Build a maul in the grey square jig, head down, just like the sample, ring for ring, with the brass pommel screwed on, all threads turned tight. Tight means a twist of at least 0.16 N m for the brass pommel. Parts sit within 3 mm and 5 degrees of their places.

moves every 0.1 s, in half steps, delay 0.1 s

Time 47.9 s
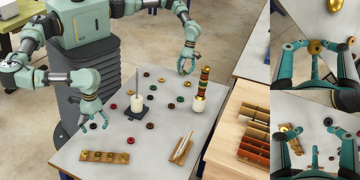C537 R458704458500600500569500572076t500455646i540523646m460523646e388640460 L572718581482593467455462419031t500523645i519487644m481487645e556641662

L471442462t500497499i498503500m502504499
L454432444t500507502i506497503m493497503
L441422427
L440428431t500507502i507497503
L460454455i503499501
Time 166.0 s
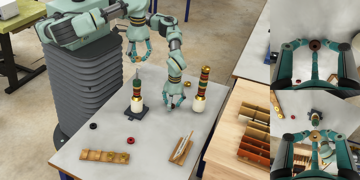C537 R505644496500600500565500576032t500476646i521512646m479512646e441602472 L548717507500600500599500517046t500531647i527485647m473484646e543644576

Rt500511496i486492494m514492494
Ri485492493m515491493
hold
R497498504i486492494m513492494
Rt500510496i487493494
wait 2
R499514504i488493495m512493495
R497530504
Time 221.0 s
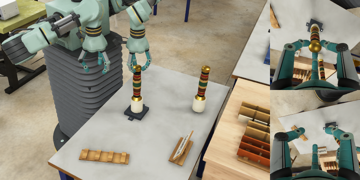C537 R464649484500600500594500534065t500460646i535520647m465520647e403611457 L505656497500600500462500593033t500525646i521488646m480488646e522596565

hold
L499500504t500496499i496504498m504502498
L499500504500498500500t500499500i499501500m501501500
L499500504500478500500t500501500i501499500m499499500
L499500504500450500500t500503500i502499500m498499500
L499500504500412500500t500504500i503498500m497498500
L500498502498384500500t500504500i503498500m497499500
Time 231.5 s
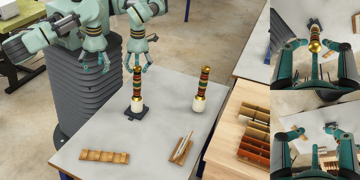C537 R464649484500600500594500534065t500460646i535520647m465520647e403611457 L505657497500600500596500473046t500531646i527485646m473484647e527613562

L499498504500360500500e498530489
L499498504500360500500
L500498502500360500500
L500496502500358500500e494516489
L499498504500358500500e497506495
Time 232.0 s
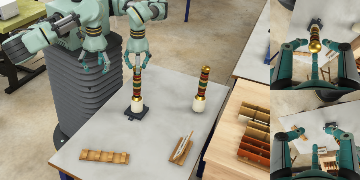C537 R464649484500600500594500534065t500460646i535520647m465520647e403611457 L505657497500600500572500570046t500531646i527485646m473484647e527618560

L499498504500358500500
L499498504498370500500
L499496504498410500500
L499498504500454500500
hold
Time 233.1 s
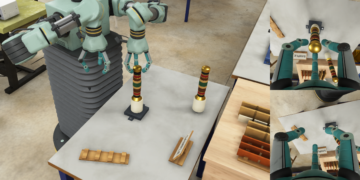C537 R464649484500600500594500534065t500460646i535520647m465520647e403611457 L505657497500600501488500599039t500527646i524486646m476487647e527620560

L499496504500546500500t500493498i492505497m509505497
L499496504500590500500t500498500i498501500m502501500
L499498504498624500500t500495498i493504497m508504497
L499498504498638500500t500490496i487508494m515507493
L499498504500640500500t500486494i483511491m520510490
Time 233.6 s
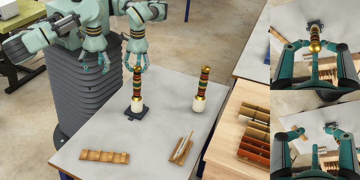C537 R464649484500600500594500534065t500460646i535520647m465520647e403611457 L505657497500600500538500592033t500525646i521487646m478489646e528616561

L500498502500642500500
L500496502500642500500m518509492
L499496504500642500500t500488495i485510493m517508492
L499496504500642500500i486509493m516507492
L499496504500642500500m516507493e496488501
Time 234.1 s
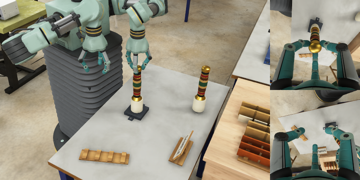C537 R464649484500600500594500534065t500460646i535520647m465520647e403611457 L505657497500600500599500513031t500524646i520488645m479489646e527610563

L502496502500642500500t500489496m515507493
L499496504500642500500i486508494
L499496504500642500500i487508494
L499498504500642500500
L499498504500642500500
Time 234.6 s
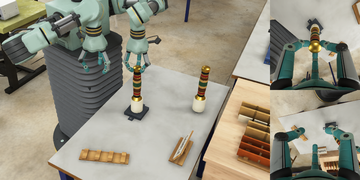C537 R464649484500600500594500534065t500460646i535520647m465520647e403611457 L505657497500600500561500421032t500524646i521488646m480489646e526607563

L500496502500642500500t500490496m514507494
L499496504500642500500i488508494m513506494
L500498502500642502500t500491496
L499498504500642502500e496496499
L499498504500642502500
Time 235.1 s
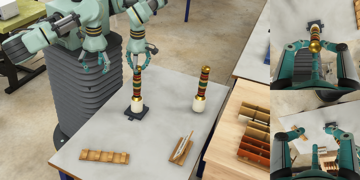C537 R464649484500600500594500534065t500460646i535520647m465520647e403611457 L505657497500600501462500408032t500524646i521488646m479489646e525603564

L499498504498642500500
L499496504498642500500t500490496i487509494m515507493
L499496504500642500500
L499498504500642500500
L500498502500642500500
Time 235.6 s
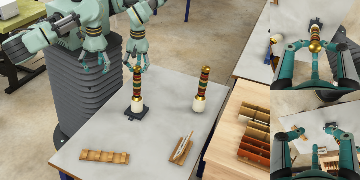C537 R464649484500600500594500534065t500460646i535520647m465520647e403611457 L505657497500600501401500487032t500524646i521488646m480489646e524601565

L499498504500642500500
L499498504500642500500
L499496504500634500500e497502495
L499496504500598500500
L499498504500554500500
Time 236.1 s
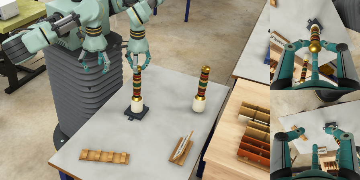C537 R464649484500600500594500534065t500460646i535520647m465520647e403611457 L505658497500600500437500578032t500524646i521488646m479489646e524600565

L499496504500520500500t500492497i489507495m512506495
Lt500494498i492506496m510504496
hold
hold
hold
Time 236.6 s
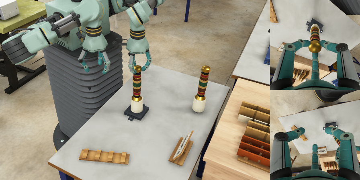C537 R464649484500600500594500534065t500460646i535520647m465520647e403611457 L505657497500600500449500586032t500524646i521488646m479488646e524600565

L499498504500502500500t500495498i493504497m507503497
L499498504500498500500t500498499i498501499m502501499
L499498504500478500500t500501500i501500500m499500500
L499498504500450500500t500502500i502499500m498499500
L499498504500412500500t500503500i503498500m497499500
L499498504500380500500t500504500i503498500m497498500
L500498502498360500500m497499500
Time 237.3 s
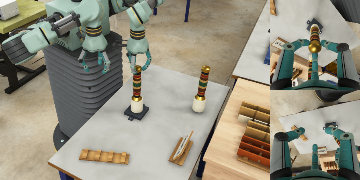C537 R464649484500600500594500534065t500460646i535520647m465520647e403611457 L505658497500600501424500565038t500527646i524487646m477487646e524600565

L500496502498354500500i502499500m497498500
L499496504498352500500t500502500i502499500
L499498504500352500500e503518494
L499498504500352500500i501499501
L499498504500352500500t500501501
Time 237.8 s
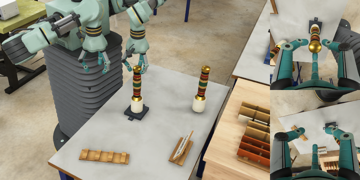C537 R464649484500600500594500534065t500460646i535520647m465520647e403611457 L505657497500600500407500464045t500531646i527485646m473485646e525602564

L499498504500352500500
L499498504500352500500
L499498504500352500500
L501496504500350500500e505520495
L499496504498350500500
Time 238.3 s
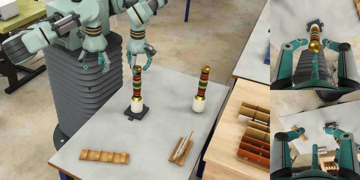C537 R464649484500600500594500534065t500460646i535520647m465520647e403611457 L505658497499600500489500401047t500532647i527485647m473485646e526605564

L499498504498352500500
L499498504500352500500
L499498504500352500500
L499498504500352500500e500522490
L499498504500352500500
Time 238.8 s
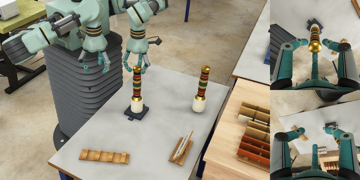C537 R464649484500600500594500534065t500460646i535520647m465520647e403611457 L505657497500600500583500445047t500532647i527485647m473485646e527608563

L500498502500352500500
L500498502500352500500
L499498504500352500500e498528487
L499498504500352500500
L499498504500352500500
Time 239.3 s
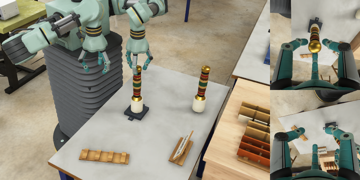C537 R464649484500600500594500534065t500460646i535520647m465520647e403611457 L505657497500600500587500549047t500532647i527485647m473485646e527614562

L499498504500352500500
L499496504500352500500
L499498504498360500500
L499498504498400500500
L499498504500446500500
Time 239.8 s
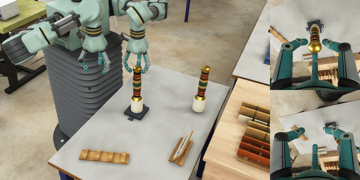C537 R464649484500600500594500534065t500460646i535520647m465520647e403611457 L505657497500600500499500600047t500532647i527485647m473485646e527618560

L499496504500482500500
hold
hold
L500498502500502500500t500495500i496502500m503502501
L500498502500510500500t500494500i495503500
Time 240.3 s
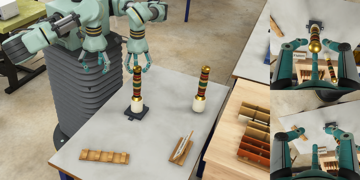C537 R464649484500600500594500534065t500460646i535520647m465520647e403611457 L505657497500600500485500599045t500531647i527485647m474485646e527618560

L499498504500548500500t500494500m504502500
L499498504500590500500t500498499i498501499m502501499
L501498504500624500500t500493498i492504497m509505497e501486506
L501498504500636500500t500489496i487507494m514508494
L499498504500640500500t500485494i482511492m518510492
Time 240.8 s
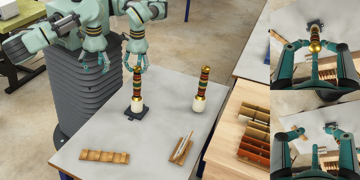C537 R464649485500600500594500534065t500460646i535520647m465520647e403611457 L505658497500600500546500589034t500525646i521487646m478488646e528616561

L500496502500642500500
L500496502500642500500t500488495i485510493m516508493
L499496504500642500500t500489496i487509494m515507494
L499496504500642500500t500490496i488509494m514506494
L499496504500642500500i489508495m513506495e496488501
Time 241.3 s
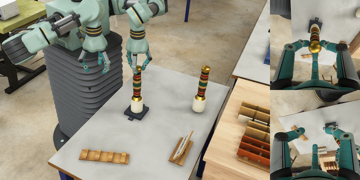C537 R464649484500600500594500534065t500460646i535520647m465520647e403611457 L505658497500600500600500505033t500524646i521488646m478488646e527610563

L499498504500642500500t500491496i490508495m512506495
L499498504500642502500m511505495
L499498504500642500500t500491497
L500496502500642500500m512505495
L499496504500642500500t500490496i488508494m513506494
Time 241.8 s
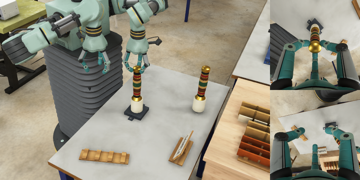C537 R464649484500600500594500534065t500460646i535520647m465520647e403611457 L505658497500600500554500416033t500525646i521488646m479488646e526607564

L499496504500642500500m513506495
L499498504500642500500i489508495m512506495
L499498504500642500500
L499496504500642500500
L499496504500642502500e496498497
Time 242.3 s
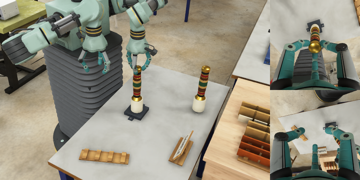C537 R464649484500600500594500534065t500460646i535520647m465520647e403611457 L505658497500600500454501411033t500524646i521488646m479488646e525603564

L499498504500642502500
L499498504500642500500
L499498504500642500500
L499496504500642500500
L499496504500642500500
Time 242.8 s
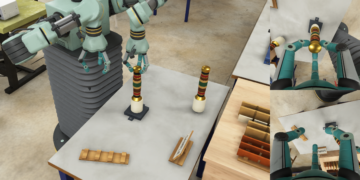C537 R464649484500600500594500534065t500460646i535520647m465520647e403611457 L505658497500600501400500495033t500524646i521488646m479488646e524601564

L499498504500642500500
L499498504500642500500
L499498504500636500500
L499496504500604500500
L499496504500568500500
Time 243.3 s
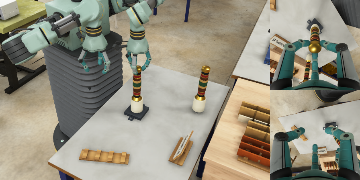C537 R464649484500600500594500534065t500460646i535520647m465520647e403611457 L505658497500600500441500581033t500524646i521488646m479488646e524599565

L500496502500532500500
hold
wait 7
L499496504500502500500t500495499i494504498m506503498
L499496504500500500500t500499500i499500500m501500500
L499496504500478500500t500501500i501499500m499499500
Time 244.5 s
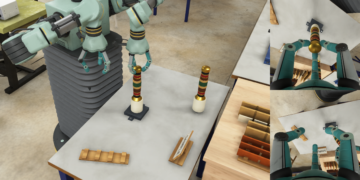C537 R464649484500600500594500534065t500460646i535520647m465520647e403611457 L505658497500600500453500588034t500525647i521488646m478488646e523599565

L499496504500450500500t500502500i502499500m498498500e501512494
L499496504500416500500t500504499i503498499m497498499
L501498504500390500500i504498500m496498500
L501498504500374500500t500503500m497499500
L500498502498368500500t500502500
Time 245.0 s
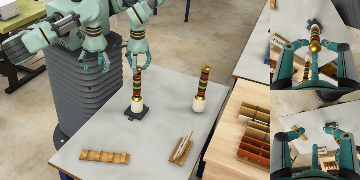C537 R464649484500600500594500534065t500460646i535520647m465520647e403611457 L505658497500600501416500555042t500529646i525486646m475485646e524600564

L499498504498366500500i502499500
L499498504500366500500t500501500m499499500
L499498504500366500500i501499500
L499498504500366500500
L499498504500366500500e503518494
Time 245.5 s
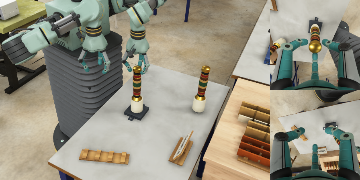C537 R464649484500600500594500534065t500460646i535520647m465520647e403611457 L505658497500600501408500460046t500531646i527485646m473484646e524602564

L499498504500366500500
L499498504500366500500
L499496504500366500500
L499496504498366500500
L499498504500366500500e505518495
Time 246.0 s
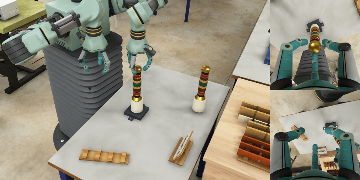C537 R464649484500600500594500534065t500460646i535520647m465520647e403611457 L505658497499600500483500402046t500531646i527484646m473484646e526604564

L499498504500366500500
L500498502500366500500
L499498504500366500500
L499498504500374500500
L499498504500410500500
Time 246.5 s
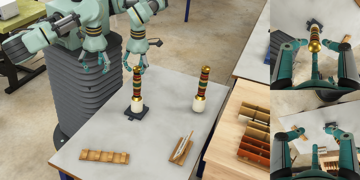C537 R464649484500600500594500534065t500460646i535520647m465520647e403611457 L505658497500600500573500431046t500531646i527484646m473484646e527607564

L499498504500452500500
hold
L499498504
hold
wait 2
Lt500496500i496502500m503502500
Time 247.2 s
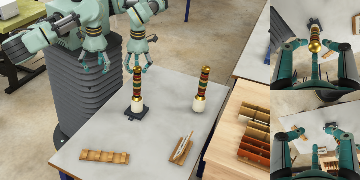C537 R464649484500600500594500534065t500460646i535520647m465520647e403611457 L505658497500600500590500456046t500531646i527484646m473484646e527608563

L499496504500502500500
Li496502500m503502500
L499496504500508500500t500496500i496502500m503502500
L499498504500544500500m503502500e497504495
L499498504500590500500i496503499m504502499
L500498502500624500500t500491496i488508494m512507495
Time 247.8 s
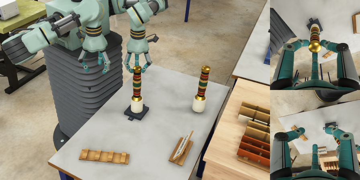C537 R464649484500600500594500534065t500460646i535520647m465520647e403611457 L505658497500600500583500444036t500526646i522486647m477487646e527608563

L500498502498636500500t500488495i485510492m515508493
L500498502498628500500t500487495i485510493m515508494
L499496504498612500500t500487495i485510493m516508493
L499496504500590500500t500486495i484511492m517509492
L499496504500572500500t500489496i486510494m514507494
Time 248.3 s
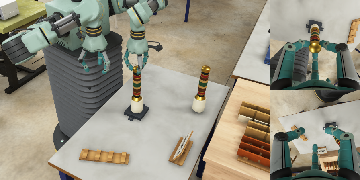C537 R464649484500600500594500534065t500460646i535520647m465520647e403611457 L505658497500600500507500400031t500523646i520487646m479488646e526605564

L499496504500556500500t500492497i490508495m511506496
L499496504500544500500t500493497i491508496m510505496
L499496504500534500500i492507496m509504496
L499498504498530500500t500494498i493506497m508504497
L500498502498530500500
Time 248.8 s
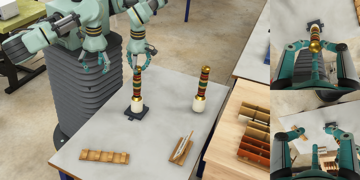C537 R464649484500600500594500534065t500460646i535520647m465520647e403611457 L505658497500600501470500405032t500524646i520488646m479488646e525603564

L499496504500530500500i493506497m507503497
L500496502500530500500
L499498504500528500500t500494498i494506497m507503498
L499498504500528500500
L499498504500528500500
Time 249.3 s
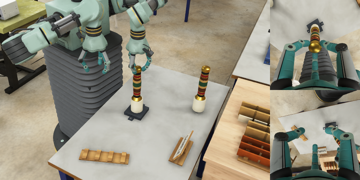C537 R464649484500600500594500534065t500460646i535520647m465520647e403611457 L505658497500600500450500413033t500524646i520488646m479488646e525603564

L499498504500530500500m507503498
L500498502500530500500
L499498504500530500500t500495498i495505498m506503498
L499498504500530500500m506502498
L499498504500530500500i496505498
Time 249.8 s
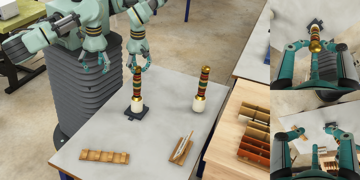C537 R464649484500600500594500534065t500460646i535520647m465520647e403611457 L505658497500600501432500426033t500524646i521488646m479488646e525602564

L499498504500530500500i495506498e499508496
L500498502498528500500t500494498i494506497m507503497
L499498504498528500500t500493498i493507497m508503497
L499498504500522500500t500493497m509503496
L499498504500518500500i494508496
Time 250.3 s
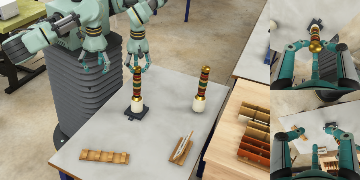C537 R464649484500600500594500534065t500460646i535520647m465520647e403611457 L505658497500600500418500442032t500524646i520487646m478489646e525603564

L499498504500512500500i495508497m509502497
L499496504500512500500m510502497
L499498504500498500500t500492497i494509496m511502496
hold
Li494510496
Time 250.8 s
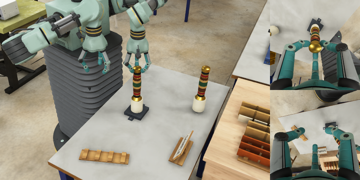C537 R464649484500600500594500534065t500460646i535520647m465520647e403611457 L505658497500600501415500447032t500524646i520487646m478489646e525602564

hold
hold
L499498504500506500500t500490496i491510495m513504495
L499498504500512500500t500489496i490511495m514504495
L499496504500518500500
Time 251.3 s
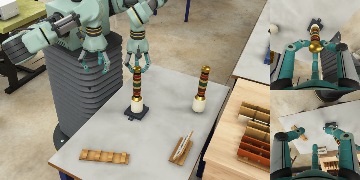C537 R464649484500600500594500534065t500460646i535520647m465520647e403611457 L505658497500600501415500448032t500524646i520488646m478489646e525602564

L499496504500518500500
hold
Lt500490496i492511495m513503495
L499498504498504500500
Lt500491497i493511496m512502496
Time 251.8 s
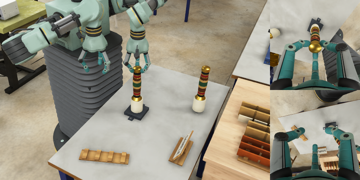C537 R464649484500600500594500534065t500460646i535520647m465520647e403611457 L505658497500600501411500454032t500524646i520488646m478489646e525602564

Lm512501496
Lt500492497i494511496
hold
Li495511496m511500497
hold
Lt500493497i495510496
L499500504
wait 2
L499498504500506500500t500491497i492511496m513501496
L499498504500508500500t500490496i492512495m514502495
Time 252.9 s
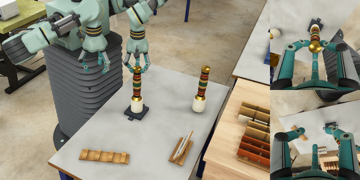C537 R464649484500600500594500534065t500460646i535520647m465520647e403611457 L505658497500600500411500454032t500524646i520488646m478489646e525602564

L499498504500512500500
L499498504500512500500
L499498504500510500500i492511495
hold
hold
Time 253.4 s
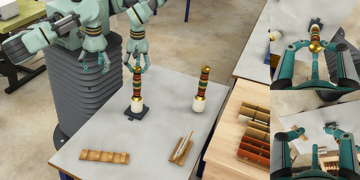C537 R464649484500600500594500534065t500460646i535520647m465520647e403611457 L505658497500600500408500460032t500524646i520488646m479489646e525602564

Lm513501495
hold
Lt500493498i494507497m509502497
Lt500498499i498503499m503500499
L499498504500504500500t500501500i501500500m499500500
Lt500502500i502499500m498499500
L499496504500502500500t500503500i503499500m498498500
L499480504t500504500i504498500m497497500
L499460504t500512500i512494500m490493500
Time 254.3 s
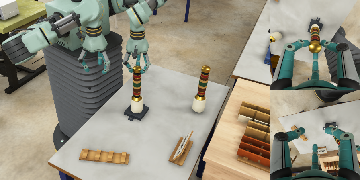C537 R464649484500600500594500534065t500460646i535520647m465520647e403611457 L505658497500600501408500462038t500527646i523486646m476488646e524602564

L498448508t500512500i512494500m490493500
L497444516t500510500
L490446543
L482448570i502499500
L476452599
